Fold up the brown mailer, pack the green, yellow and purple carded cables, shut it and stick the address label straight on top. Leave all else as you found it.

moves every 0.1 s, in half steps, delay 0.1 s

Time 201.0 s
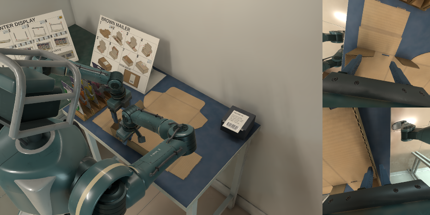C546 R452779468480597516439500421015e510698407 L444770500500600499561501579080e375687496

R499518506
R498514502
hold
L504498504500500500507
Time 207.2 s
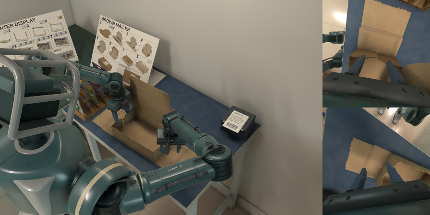C546 R503768445496599511400495505056e533686377 L443772500499600500562501579063e375687496

R604516454488560499504e514502451
R596522457488556499500e511504461
R585530462490548501500e506508470
R568540474492538501500
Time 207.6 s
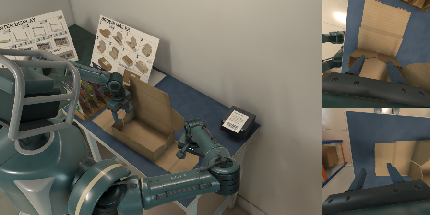C546 R525772434499600503412498548060e536686366 L443772500499600500562501579063e375687496

R549548482494528499500
R523538489
hold
R502502502500500498500
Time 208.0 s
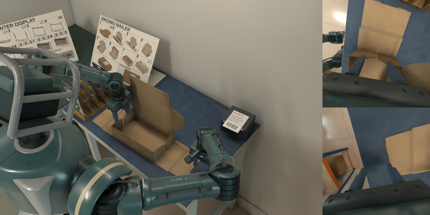C546 R533780430500600500421500562060e536690364 L443772500499600500562501579063e376686496

hold
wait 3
R502502504
R501504506
hold
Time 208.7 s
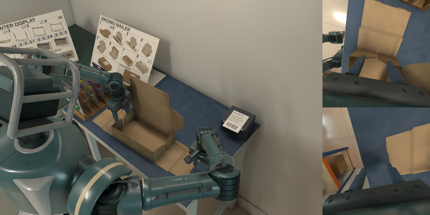C546 R533780430501600500421500562060e536690364 L443772500499600500562501579063e376686496

R500502502
hold
hold
R502532500 L501518506500500498505
R500558498
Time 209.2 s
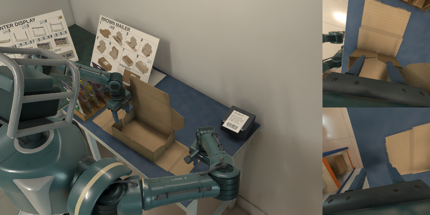C546 R533780430501600500421500562060e536690364 L443772500499600500562501579062e376686496

R498556502
R495536509 L500520504
R488520513
R482512516502500502500
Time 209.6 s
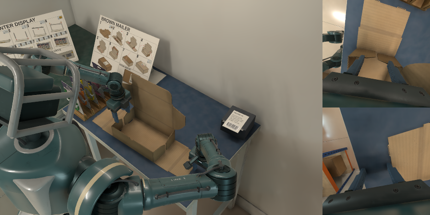C546 R533789430501600500421501562061e535696367 L444771500501600500562499579067e375686496

R482506516503500506500
R484500514507500509500
R484488516514500518500
R480476518519500524500
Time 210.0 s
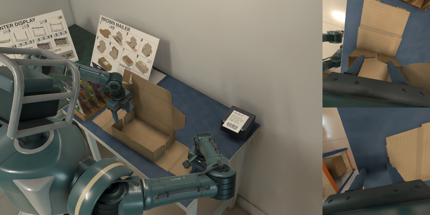C546 R532789431500600500422500562059e535696367 L444771500501600501562499579066e375686496

R478470519523498527500
R473468523526498531500e506500464
R464474530526500533500
R458478535525500531510
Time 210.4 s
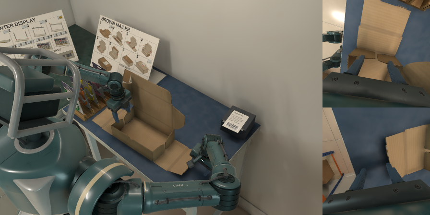C546 R529784433482597515424476560058e536696359 L444771500501600501562499579067e375686496

R458476535525498531500
R468466528525500531515
R466458530523500529500
R457458537523500529514
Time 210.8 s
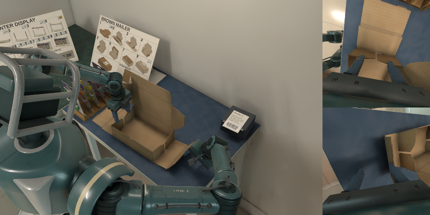C546 R521777439460586531432449553076e536699354 L444771500501600500562499579067e375686496

R446466546521500527500
R446478546518500522500e494518515
R464490530509500513500
hold
